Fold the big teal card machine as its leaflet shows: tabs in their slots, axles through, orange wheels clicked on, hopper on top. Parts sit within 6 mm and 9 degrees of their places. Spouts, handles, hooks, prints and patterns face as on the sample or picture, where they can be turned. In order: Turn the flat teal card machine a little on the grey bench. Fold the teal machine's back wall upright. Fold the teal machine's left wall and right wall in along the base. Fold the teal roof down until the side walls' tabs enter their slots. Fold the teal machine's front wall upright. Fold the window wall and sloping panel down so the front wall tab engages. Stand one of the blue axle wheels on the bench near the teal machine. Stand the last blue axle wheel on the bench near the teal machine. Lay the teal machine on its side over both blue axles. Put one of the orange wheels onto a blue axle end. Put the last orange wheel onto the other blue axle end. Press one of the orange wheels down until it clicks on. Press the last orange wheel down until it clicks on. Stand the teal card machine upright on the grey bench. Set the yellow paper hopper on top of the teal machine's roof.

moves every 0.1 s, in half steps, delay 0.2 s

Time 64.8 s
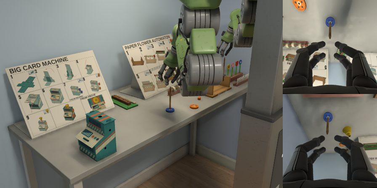C522 R625618718476594524429500430024t518480646i518520647m482520646r482480647e627577629 L527618587476594525429500430024t519520647i518480647m482480647r482520647e544592502

hold
hold
hold
hold
hold
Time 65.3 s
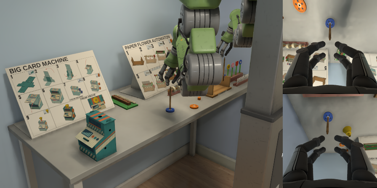C522 R625618718476594524429500430024t518480646i518520647m482520646r482480647e627577629 L527618587476594524429500430024t519520647i518480647m482480647r482520647e544592502

R504514501 L498516499
R509528505 L500534500
R506534502 L498538499
R503530500 L500532497
R501528496 L500530497
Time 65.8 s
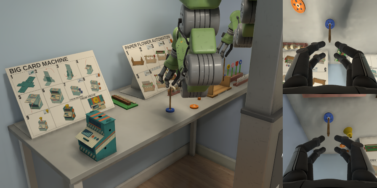C522 R626623719476594524429500430024t518480646i518520647m482520646r482480647e627577629 L527622588476594524429500430024t519520647i518480647m482480647r482520647e544595501

R501524496 L500528497
R500514497 L500516497
R500504497
hold
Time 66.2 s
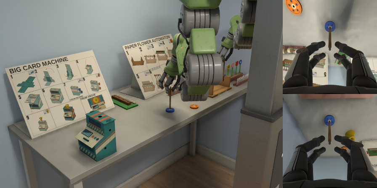C522 R627629719476594524429500430024t518480646i518520647m482520646r482480647e627579629 L527629588476594524429500430024t519520647i518480647m482480647r482520647e544597500

hold
R500496497t500502500i500497500m500497500r500503500 Lt500496500i500503500m500503500r500497500
Rt500505500i500495500m500495500r500505500 Lt500494500i500505500m500505500r500494500
Ri500495500 L500500497i500505500m500505500
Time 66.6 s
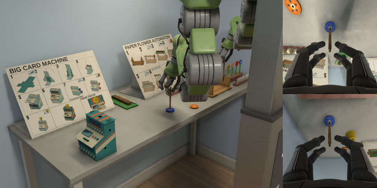C522 R627629719476594524429500430023t518480646i518519647m482520646r482480647e627579629 L527629588476594524429500430023t519520647i518481647m482480647r482520647e544597500

Rt500505500i500495500m500495500r500505500 Lt500494500i500505500m500505500r500494500
Rt500504500i500495500m500495500r500505500 Lt500494500i500505500m500505500r500494500
Rt500504500i500495500m500495500r500505500 Lt500494500i500505500m500505500r500494500
Rt500504500i500495500m500495500r500505500 Lt500494500i500505500m500505500r500494500
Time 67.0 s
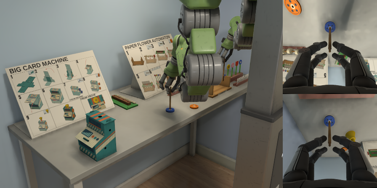C522 R627629719476594524429500430011t518486646i518513647m482514647r482486647e627579629 L527629588476594524429500430009t519512647i518487647m482486647r482513647e544597500

Rt500504500i500494500m500495500r500505500 Lt500499500i500501500m500505500r500494500
Rt500500501i500497500m500495500r500505500 Lt500500499m500505499r500495499
Rt500499500i500499499m500495500r500505500 Lm500505500
Rt500503499i500495498m500498499r500502499 Lt500493498i500507498m500505498r500495498
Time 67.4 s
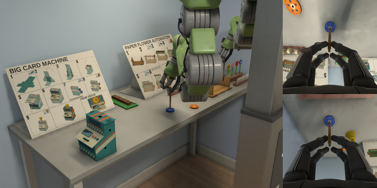C522 R627629719476594524429500430005t518489647i518510648m482508647r482492647e627579629 L527629588476594524429500430006t519510647i518488647m482492647r482506647e544597500

Rt500508497i500491496m500494497r500506497 Lt500490496i500512495m500509495r500490495
Rt500509496i500488495m500491495r500509495 Lt500490497i500512495m500509495
Li500512495
R500494497i500488495 L500496497
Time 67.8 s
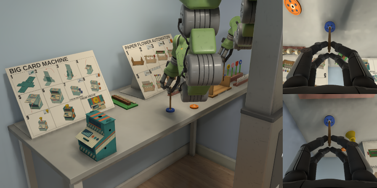C522 R627629719476594524429500430003t518490647i518509647m482506646r482494646e627579629 L527629588476594524429500430003t519508647i518489647m482493646r482505646e544597500

R500484497 L500486497
R500472497 L500476497
R500462497 L501464496
R500458497 L501460496
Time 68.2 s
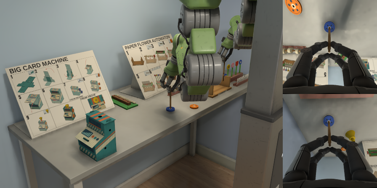C522 R627626720476594524429500430003t518490646i518509647m482506646r482494646e627578629 L527626588476594524429500430003t519507647i518489647m482493646r482505646e544596501

R500470497 L500472497
hold
hold
hold
